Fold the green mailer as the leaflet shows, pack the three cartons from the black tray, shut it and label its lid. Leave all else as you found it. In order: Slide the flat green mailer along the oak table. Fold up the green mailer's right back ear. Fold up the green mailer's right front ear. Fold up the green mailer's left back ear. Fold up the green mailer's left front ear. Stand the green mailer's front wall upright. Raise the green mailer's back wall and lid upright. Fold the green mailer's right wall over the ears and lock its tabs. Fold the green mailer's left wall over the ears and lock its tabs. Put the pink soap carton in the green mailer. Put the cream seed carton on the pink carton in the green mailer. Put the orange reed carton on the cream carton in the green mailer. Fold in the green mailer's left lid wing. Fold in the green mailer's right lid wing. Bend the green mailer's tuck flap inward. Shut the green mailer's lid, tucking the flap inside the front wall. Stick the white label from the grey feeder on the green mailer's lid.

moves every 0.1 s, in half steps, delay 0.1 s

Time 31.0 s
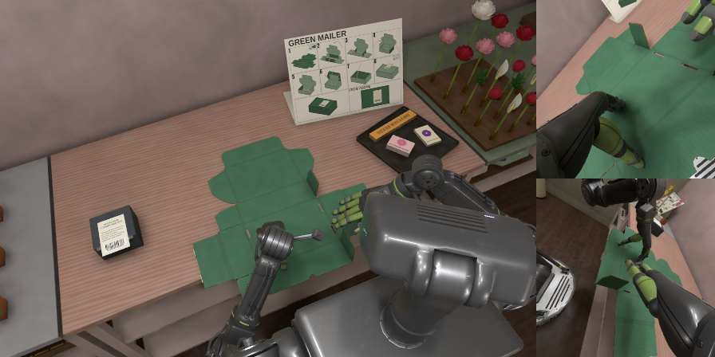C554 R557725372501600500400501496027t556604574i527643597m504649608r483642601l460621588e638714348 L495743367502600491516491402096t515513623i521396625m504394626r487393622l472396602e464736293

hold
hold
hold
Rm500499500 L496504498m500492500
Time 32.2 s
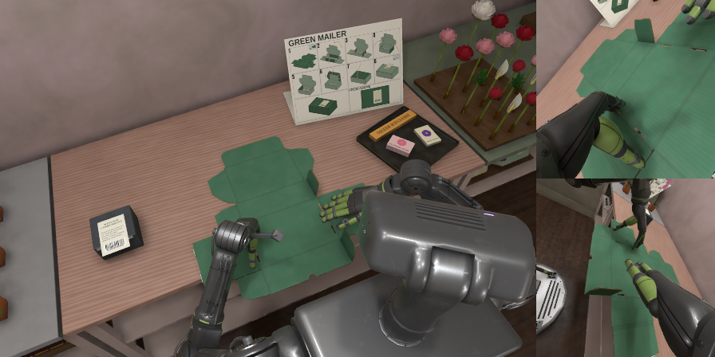C554 R546726374501600499403502524027t556604574i527643597m504650606r483642601l460621588e628719352 L469740367507599488485489402096t515513623i521396625m504393625r487393622l472396602e443727287

R454498503502534500500 L404502501505532490500
R454498503500534500500 L406500501505532490500
R454498503500534500500 L406500501505532492500
R454498505502534498500 L406502501505532492500
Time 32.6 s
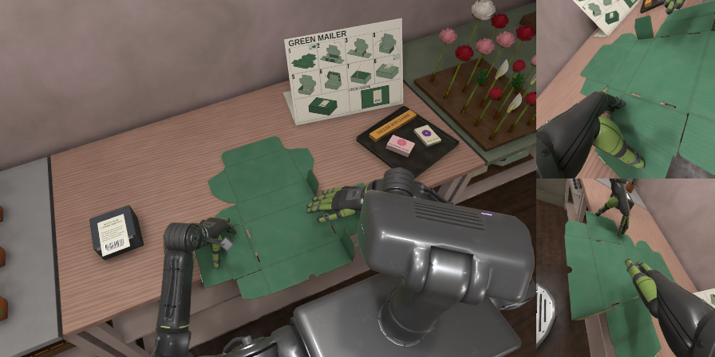C554 R537726376501600498411502545027t556604574i527643597m504650606r483642601l460621588e615723356 L450740368511599490464494407096t515513623i521396625m504393625r487393622l472396602e433720283

R456500503502534498500 L406502501507530491500
R460506501502532500500 L406500501507530491500
R462514499502532502500 L412500500506530494500
R467530492504532504500 L450500500504520496500
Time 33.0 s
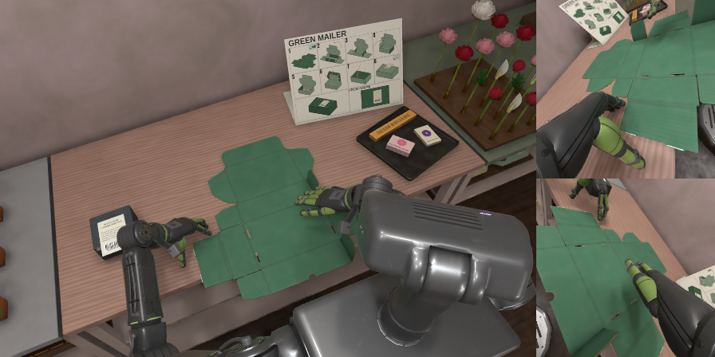C554 R527727377502600498425502567027t556604574i527643597m504650606r483642601l460621588e602726357 L429741369516598491443502418096t515513623i521396625m504393625r487393622l472396602e427713288

R473544488506532504500 L486498499
R477554486506532504500
R481556485506530506500
R489536489504518504500
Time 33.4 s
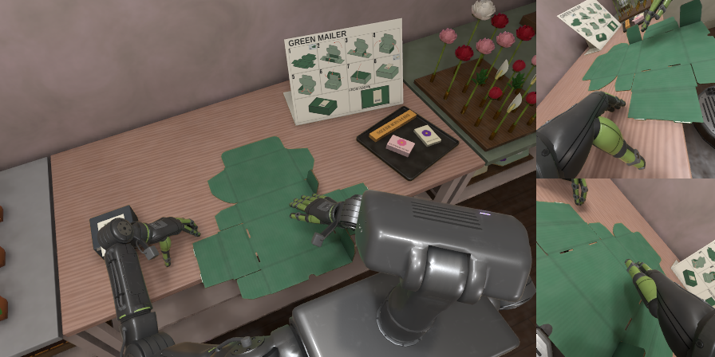C554 R520738374498600502447497584027t556604574i527643597m504650606r483642601l460621588e598732348 L425741369516598491439503421096t515513623i521396625m504393625r487393622l472396602e427712289

L502500500
hold
R502498500502500500500
hold
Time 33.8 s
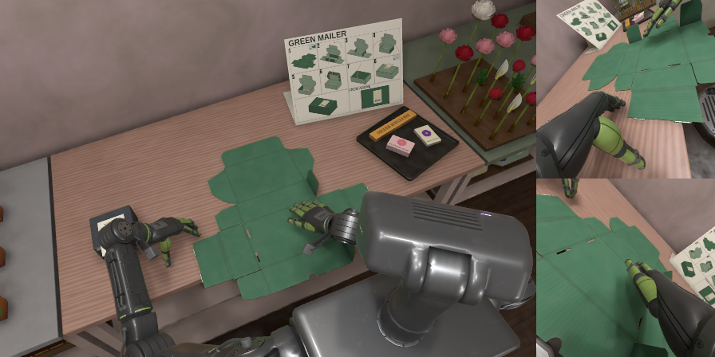C554 R519740374498600503449497586027t556604574i527643597m504650606r483642601l460621588e598733347 L425741369516598491439503421096t515513623i521396625m504393625r487393622l472396602e427712289

hold
R504498500
hold
hold
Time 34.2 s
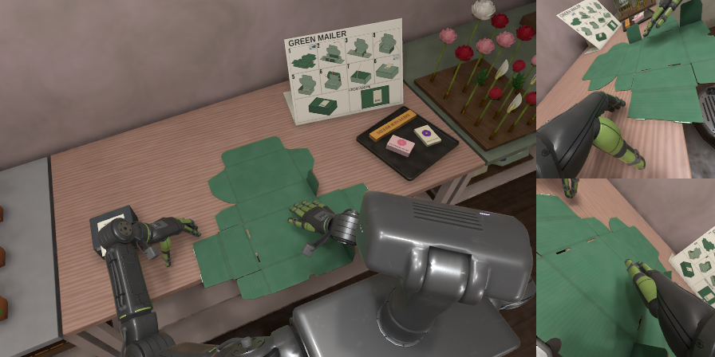C554 R519740374498600503449496586027t556604574i527643597m504650606r483642601l460621588e598733347 L425741369516598491439503421096t515513623i521396625m504393625r487393622l472396602e427712289

L504498500
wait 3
Rt503498501i500499502l500500499
Rt518481512i498491511m500498501r500501499
Rt521452530i496478520m500482512r501495505l502499501
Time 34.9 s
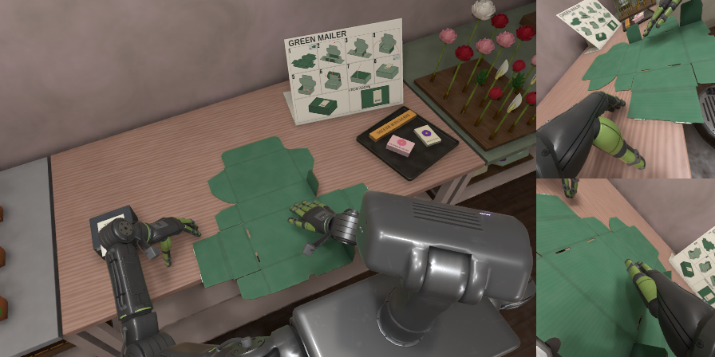C554 R519740374498600503449496586028t557603575i527643598m504650606r483642601l461620589e598733347 L425741369516598491439503421096t515513623i521396625m504393625r487393622l472396602e427712289

Rt500424544i495468523m500466516r503480515l505495505
Rt458409540i496476515m500463514r504474517l509489510
Rt446428522i498483508m500477506r503473512l509488509
Rt456460506i499492503m500488502l506492506
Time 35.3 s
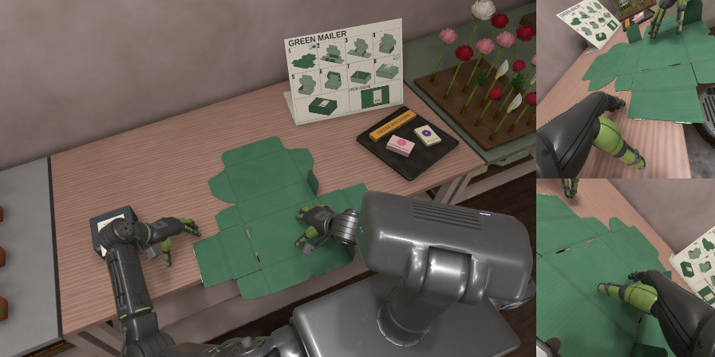C554 R519740374498600503449496586088t540508626i521610622m504611625r487615620l470607600e598733347 L425741369516598491439503421096t515513623i521396625m504393625r487393622l472396602e427712289

Rt480480497r501493501
Rt493491498r500498500
Rt493495498
Rl501500501
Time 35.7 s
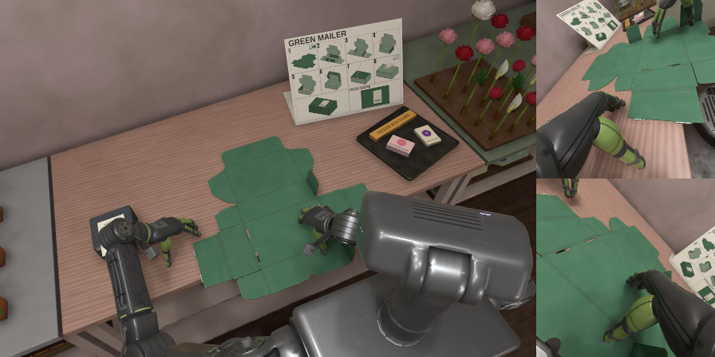C554 R519740374498600503449496586096t520488623i521606624m504606625r487607621l471604602e598733347 L425741369516598491439503421096t515513623i521396625m504393625r487393622l472396602e427712289

Rt496500500l501499501 Lt514492502i501494498m500498500
Rl500500501 Lt544466499i502480490m500489497r499494498l499499499
Lt559435483i504470482m500469489r498484493l497496498
Lt544413462i505466474m500460480r496469483l493489492
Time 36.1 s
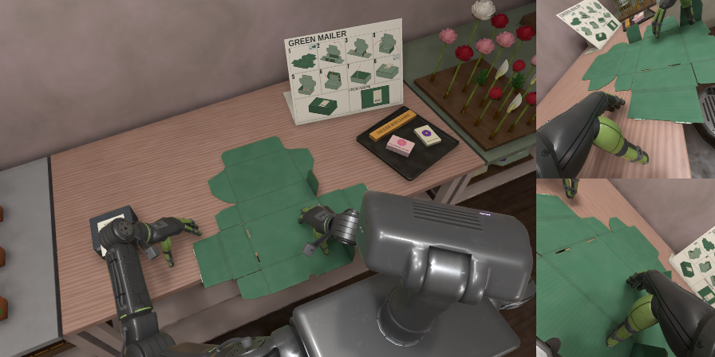C554 R519740374498600503449496586096t515488623i521606624m504606625r487607621l472603603e598733347 L425741369516598491439503421095t544496625i522385620m504387624r487390621l472396602e427712289

Rl500502499 Lt500413452i504478481m500471485r496475485l489481483
Lt480442466m500485489r497480484l492487488
Li501496495m500494494r498490490l495493492
Lt491493496m500495495l498497496
